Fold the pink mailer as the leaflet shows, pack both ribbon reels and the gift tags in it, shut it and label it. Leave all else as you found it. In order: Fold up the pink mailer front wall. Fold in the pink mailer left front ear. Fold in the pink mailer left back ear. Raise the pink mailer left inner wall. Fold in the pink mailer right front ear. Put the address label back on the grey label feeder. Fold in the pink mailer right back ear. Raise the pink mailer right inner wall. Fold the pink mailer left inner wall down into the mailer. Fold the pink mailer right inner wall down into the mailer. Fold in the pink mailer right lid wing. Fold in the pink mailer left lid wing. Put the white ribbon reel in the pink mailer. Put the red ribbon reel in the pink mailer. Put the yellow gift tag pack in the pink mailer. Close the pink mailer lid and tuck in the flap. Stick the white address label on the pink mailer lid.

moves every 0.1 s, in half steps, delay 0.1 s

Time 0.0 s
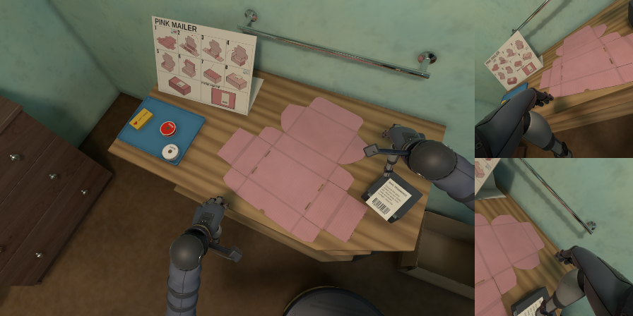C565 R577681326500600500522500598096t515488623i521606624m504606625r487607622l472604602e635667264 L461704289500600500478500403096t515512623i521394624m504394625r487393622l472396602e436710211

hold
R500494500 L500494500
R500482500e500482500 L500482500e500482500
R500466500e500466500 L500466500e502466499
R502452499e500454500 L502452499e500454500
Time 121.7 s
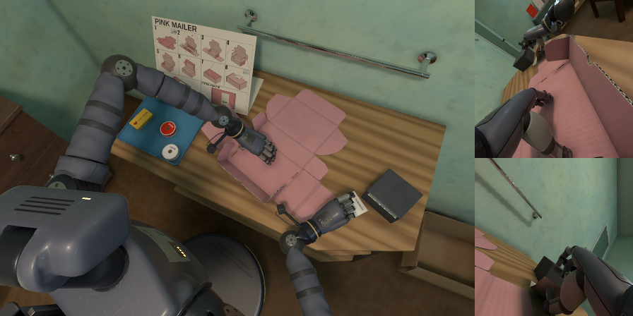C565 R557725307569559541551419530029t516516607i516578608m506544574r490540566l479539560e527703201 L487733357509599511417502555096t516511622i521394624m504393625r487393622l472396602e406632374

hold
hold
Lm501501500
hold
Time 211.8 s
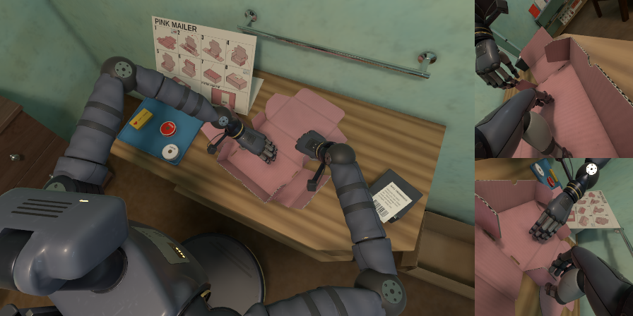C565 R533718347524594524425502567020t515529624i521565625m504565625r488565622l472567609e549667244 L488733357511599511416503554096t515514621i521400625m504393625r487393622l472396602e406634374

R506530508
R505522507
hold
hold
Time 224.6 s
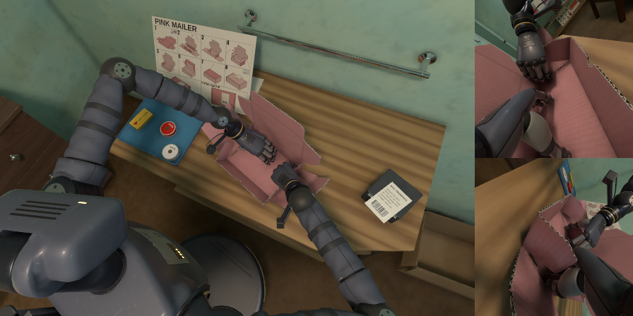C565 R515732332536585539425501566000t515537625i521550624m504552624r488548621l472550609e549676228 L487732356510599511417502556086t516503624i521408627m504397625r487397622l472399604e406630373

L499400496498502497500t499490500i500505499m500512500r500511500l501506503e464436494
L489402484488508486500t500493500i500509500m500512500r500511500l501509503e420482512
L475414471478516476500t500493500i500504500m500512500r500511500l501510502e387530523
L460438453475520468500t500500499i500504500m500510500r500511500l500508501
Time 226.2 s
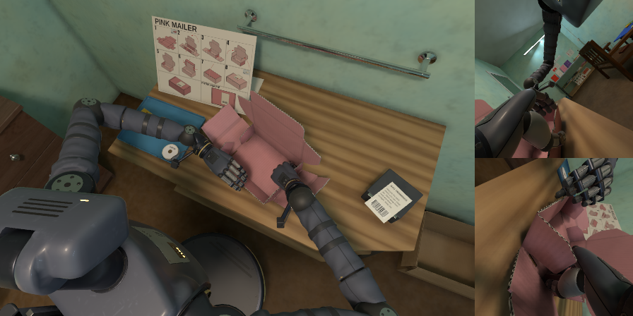C565 R515732333536585538425502566000t515537625i521550624m504552624r488548621l472550609e549676229 L470720327553577465453561564047t515484624i521422626m504422625r487422622l473420609e364668372

L518486519
L521488520t499501500
L522490521
R509534499503504493500 L523494523
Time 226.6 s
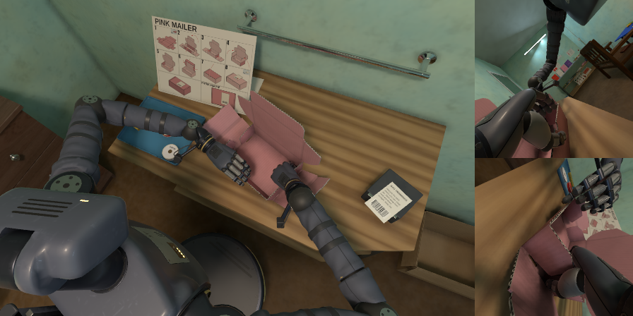C565 R515732333536585538425501566000t515537625i521550624m504552624r488548621l472550609e549676229 L473716330553578465453561564047t516484624i521422626m504422625r487422622l473420609e367666373

R508534497512506486500 L522496521
R509536496516506484500 L515500514
R509536496516506484500 L509502509
R509536496516508484500 Lt498500500
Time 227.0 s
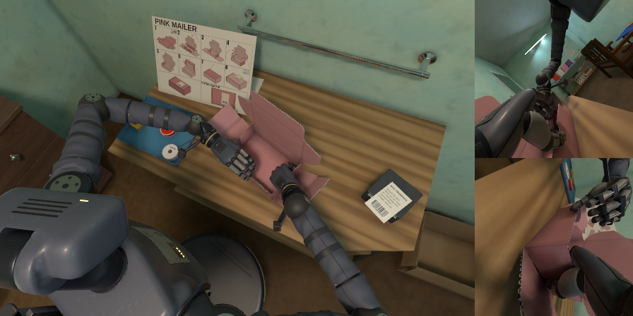C565 R515732332543578545427500568000t514536625i521550624m504552624r488548621l472550609e547681225 L476715333553578465453561564048t516485624i521422626m504422625r487422622l473420609e369666374

R510536498514508485500
R512534496508506490500
hold
Lt498500500
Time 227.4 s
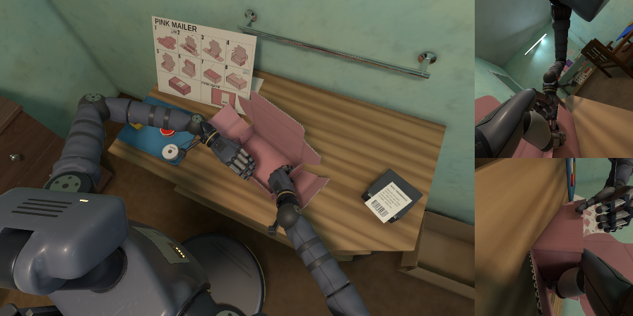C565 R515732332551569551430499572000t514536625i521550624m504552624r488549621l472550609e543688221 L476715333553578465453561564048t515484624i521422626m504422625r487422622l473420609e369666374

hold
L500500503
L471482501
L439464504
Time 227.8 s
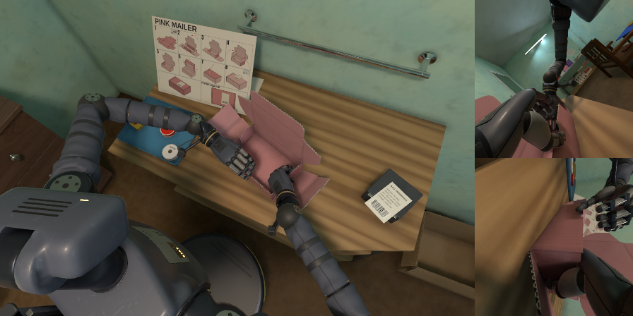C565 R515732332551569551430499571000t514536625i521550624m504552624r488549621l472550609e543688221 L474714333553578465453561564047t514484624i521422626m504422625r487422622l473420609e366664373

L420464522504494502500t501500500
L418478543505490504500
L418488554505488504500
L420494561505486504500
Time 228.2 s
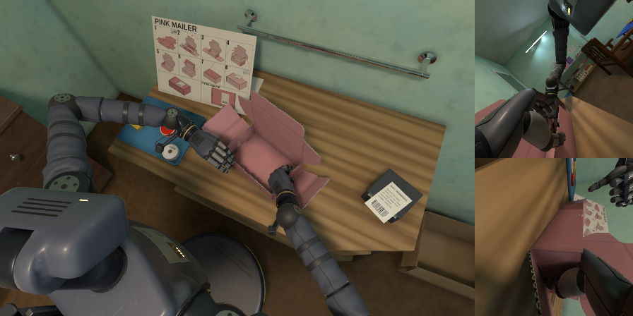C565 R515732332551569551430499571000t514536625i521550624m504552624r488549621l472550609e543688221 L456708340554579472448558563047t515484624i521422626m504422625r487422622l473420609e346657367

L421496562508486504500
L423498564508486504500
L427500566506488505500
L430504571506488505500
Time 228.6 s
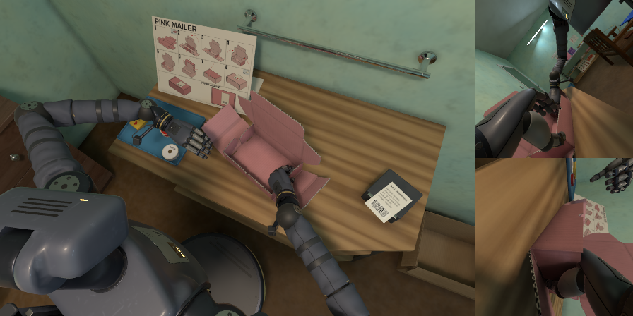C565 R515732332551569551430499572000t514536625i521550624m504552624r488549621l472550609e543688221 L440707352555582481441554560047t515484624i521422626m504422625r487422622l473420609e334652360

L433510576506486505500
L440514578507486503500
L455520583507486503500
L474526589506486505500
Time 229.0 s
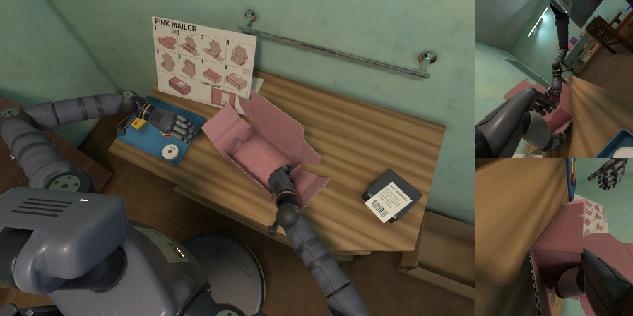C565 R515732332551569551430499572000t514536625i521550624m504552624r488549621l472550609e543688221 L425709370554584492433549556047t515484624i521422626m504422625r487422622l473420609e325648352

L507530588506486505500
L538532583508486504500
L562532574508486504500e555516547
L573532563506488505500
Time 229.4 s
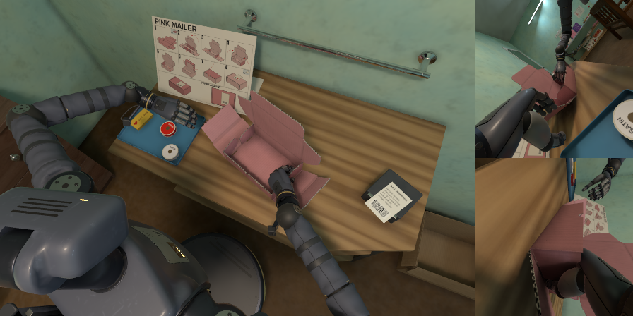C565 R515732332551569551430499572000t514536625i521550624m504552624r488549621l472550609e543688221 L430715388552585501426544551047t515484624i521422626m504422625r487422622l473420609e333652359

L576528549504492502500
L573526532
L559508505503500493500
L547492480502502489500
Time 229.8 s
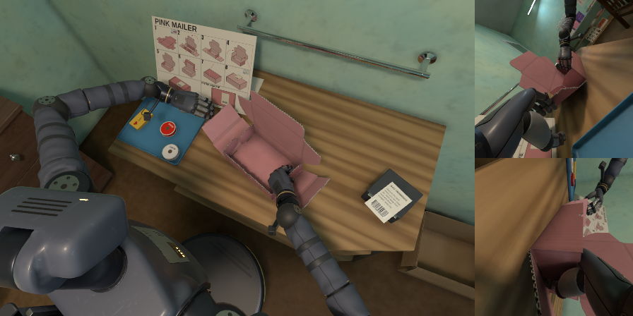C565 R515732332551569551430499571000t514536625i521550624m504552624r488549621l472550609e543688221 L444719394553585504425544550047t515484624i521422626m504422625r487422622l473420609e344656366

L541478471502508489500
L545472474499516491500
L552474473496518491500
L555478471495518489500
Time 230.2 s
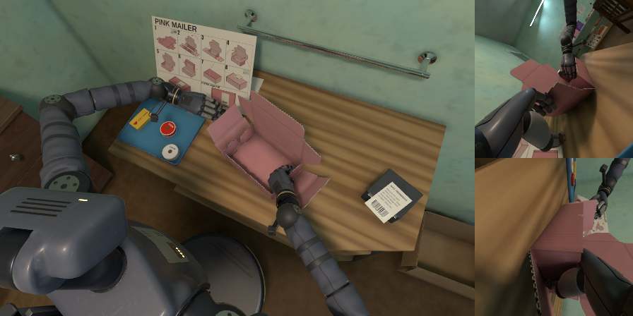C565 R515732332551569551430499572000t514536625i521550624m504552624r488549621l472550609e543688221 L453713388560580499434550556047t515484624i521422626m504422625r487422622l473420609e348657368

L559486469495520489500
L559494469495520489500
L559510466494518492500
L559522466497516495500
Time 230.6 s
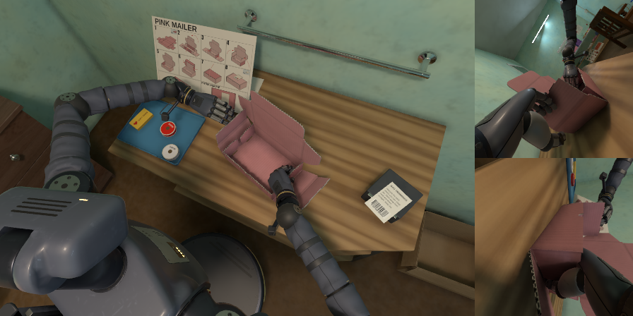C565 R515732332551569551430499572000t514536625i521550624m504552624r488549621l472550609e543688221 L464711380565575487447557562047t515484624i521423625m504422625r487422622l473420609e358661371

L554530472500516500500e555518513
R513532498 L546530478504514502500e552510512
R513522498 L541528474509512499500
R512512499 L539524468514508495500i500497500
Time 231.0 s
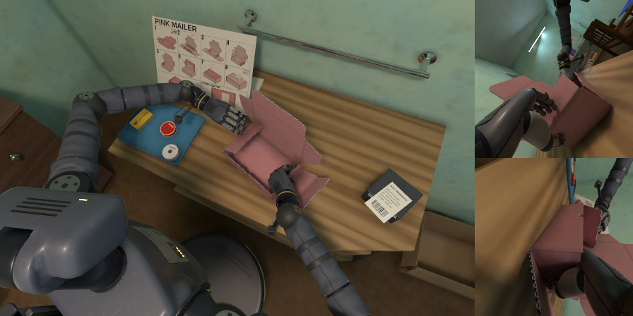C565 R515732332551569551430499572000t514537625i521550625m504552624r488550622l472550609e543687221 L473716374564574482454556569046t515484624i520425625m504422625r487422622l473420609e368664374

R512510499 L531520471522504507500
L522514480530498518500i501498500
L514512488532490522500
R506510498 L509516491531486520500i501501500
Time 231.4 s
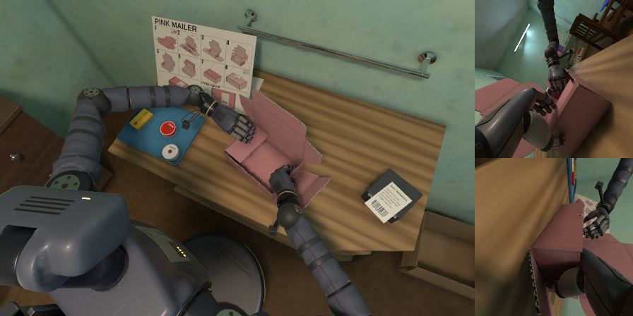C565 R516732332552569550430500572000t515537625i521551625m504552624r488550622l472550609e543687221 L478719369559581494451541577048t515484624i521420625m504422625r487422622l473420609e370661375

L508516494531484517500
L510516493531482517500i501502501
L511516495531482517500i500503501
L509516496528482515500
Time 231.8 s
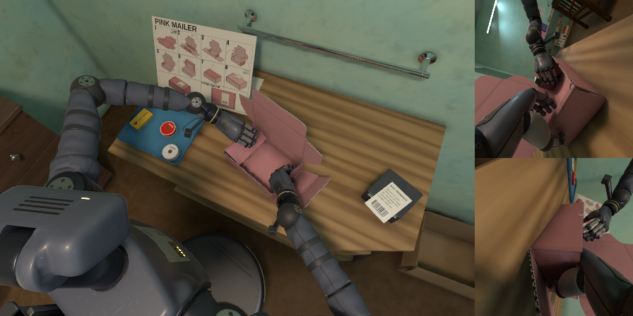C565 R516732332552569550430500572000t515538625i521551625m504552624r488550622l472550609e543687221 L479723369545586523437513576048t515484624i522421626m504422625r487422622l473420609e375646377

L506512501519488509500
Li500502500
L500504503
Li500501499
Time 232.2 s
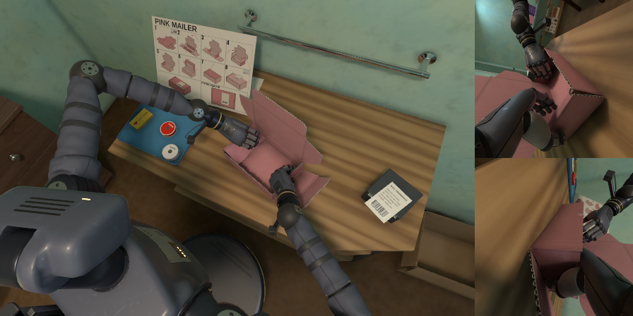C565 R516732332552569550431500572000t515538625i521551625m504552624r487550622l472550609e543687221 L480724369541586532432505574047t515484624i521422626m504422625r487422622l473420609e381637377

hold
Lt500496500m500504500r500505500l500504500
L503506500500500503500t500495500i500501500m500505500l500505500
L503510500499498506500i500500501m500505500r500506500l500505500
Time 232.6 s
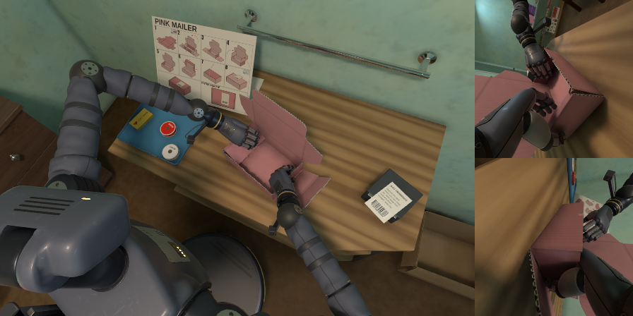C565 R516732332552569550431500572000t515538625i521551625m504552624r487550622l472550609e543687221 L480724369540586532432504573044t515482624i521422625m504425625r487426622l473423609e382637377

L500514497500496510500t500501500m500505500r500506500l500505500
L498516497499496513500m500505500r500506500l500505500
L493518497499496513500t501499500i500502499m500499500r500501500l500502500
L490522500499496513500t501491499i500505499m500500499
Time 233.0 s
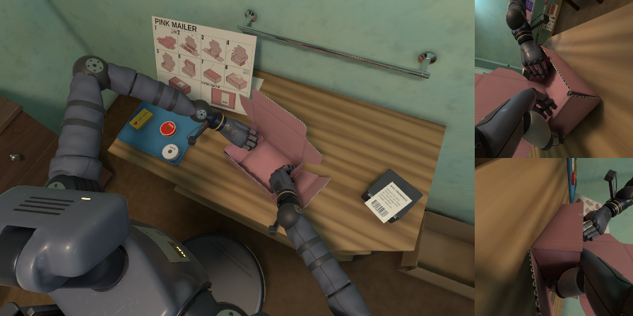C565 R516732332552569550430500572000t515538625i521551625m504552624r487550622l472550609e543687221 L479727369533589532430500572042t515482624i521422626m504429625r487432622l473429609e388632376

L489524498499496513500
Rt500512496i499494498l501499499 L490524500498498511500i500504500m500503500r500501500l500501500
L490520500494500509500t500496499i500504499m500503500l500502500
L489518498493500507500t500495499i500504499m500504500r500502500
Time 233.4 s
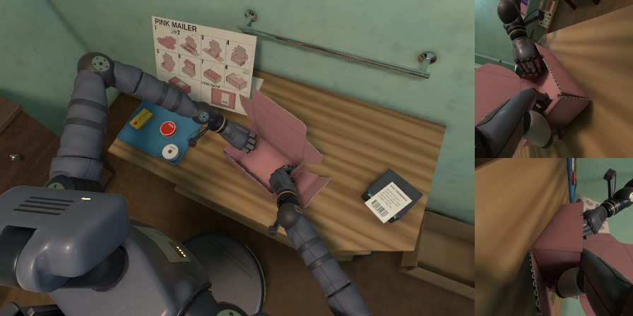C565 R516732332552569550431500572000t514538625i521551625m504552624r487550622l473550609e543687221 L476731368526591532429496570032t515475624i521426625m504429625r487431622l473429609e391630376

L490514500t500494499i500504499r500502500l500502500
Rt501512496r500497499l500501500 L492510499t501495499i500504500m500504499l500502500
L491510501493504497500t501494499i501505500r500502500
L491508504486508490500t501493499i501506500m501505499
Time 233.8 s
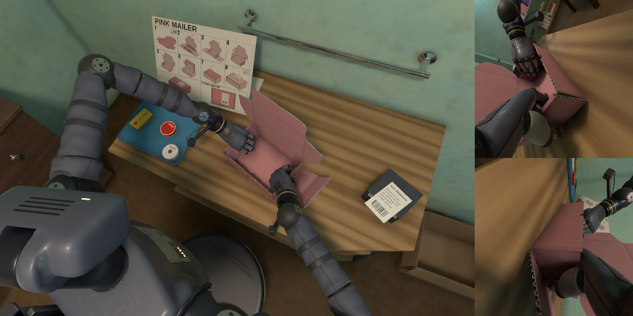C565 R516732332552569550431500572000t514538625i520551625m504552624r487551622l472551609e543687221 L475732368525593528430498571026t515471623i520428625m503431625r487433622l473431609e388634377

L490506507484510487500t501492498i501506499l500501500
Rr501496498 L491502509485508486500t501491498i500507499m501506499r500503499l500502500
L494500509488506486500t501491498i500509498m500508498r500504499
L494500509490506490500t501491498i500510498
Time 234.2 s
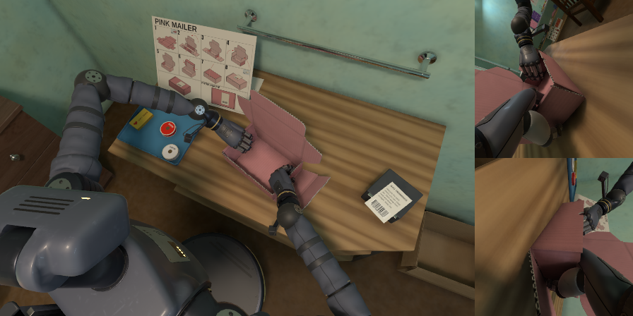C565 R516732332552569550430500572000t514537625i520551625m504552624r487551622l472551609e543687221 L474732368536592516435513575023t515468623i521429625m504431626r487433622l472433609e376649377

Lt501490497i500511498m500509497r501505498l500501500
Lt501489497i499512498m501510497l500501500
L499498506t501489497i499512497m501510497l500501500
Lt501487496i500511497l500502500
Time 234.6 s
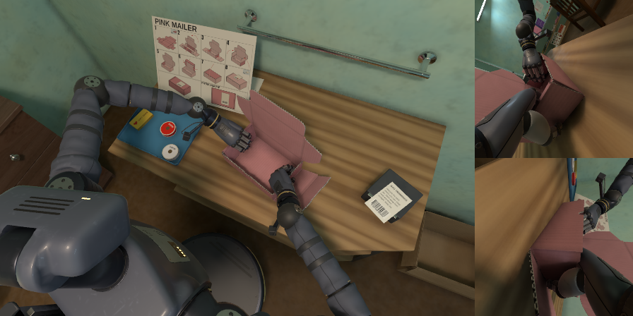C565 R516732332552569550430500572000t514537625i520551625m504552624r487551622l472552609e543687221 L473732368538592513436515575018t516466622i521432625m504434625r488435621l472434609e375651377

Lt501486496i500511497m500509497l500502500
Lt501486495i500511497m500509497
L502500503499500498500t501485495i499511497m500509497l500502500
Lt501484494i499511497m500509497r500503500
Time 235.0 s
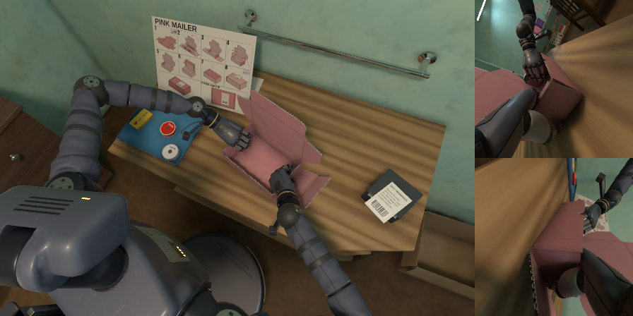C565 R516732332552569550430500572000t514537625i520551625m504552624r487551622l472551609e543687221 L473732369538592513436516575012t516463622i521436624m504437625r488437621l472437609e374651377

Lt501483494i499511497m500509497l500502500
Lt502482493i500511497m501509497r500503499
Lt503481493i500511497m501509497r500504499l500502500
Lt503480492i500510497m501509497l500502500
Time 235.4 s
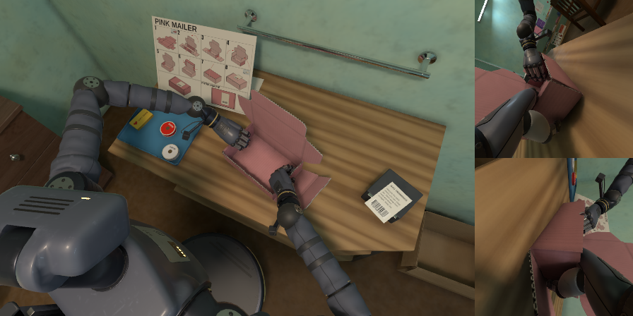C565 R516732332552569550430500572000t514537625i520551625m504552624r487550622l473551609e543687221 L473732369538591513436516575004t515460621i521441624m504441624r488440620l472438609e374652377

Lt503480492i499510497m500509497r500501500l501502500
Lt503479491i499511496r500502500l501502499
Lm500510496l501502499
L500500497503502491500t503478490
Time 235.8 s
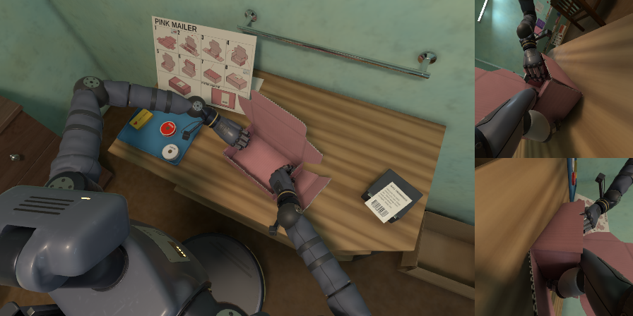C565 R516732332552569550430500572000t514537625i520551625m504552624r487550622l473551609e543687221 L473732369538591513436516575004t515460622i520441624m504442625r488440621l472439609e374652377

L499498498507504475500r500503499l500501500
L496496498514504468500
L496494498522504468500
L498492497526502467500
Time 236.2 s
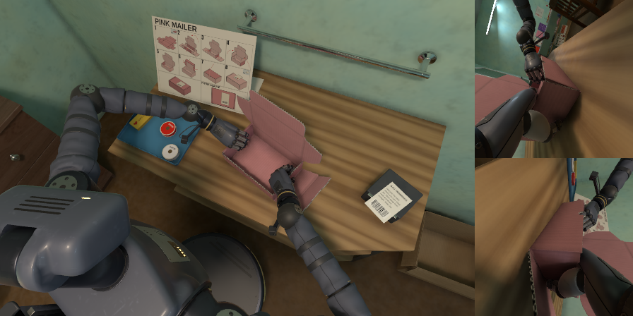C565 R516732332552569551430500572000t514537625i520551625m504552624r487550622l473551609e543687220 L473731369554582520441519578004t519462623i520442624m504443625r487442621l472439609e366658374

L498492497527502469500t498476489i500509497m500507496
L495494496522504475500t495475489i500508497
Lt492475488
Rt502513496r501498499 L499502498508504487500
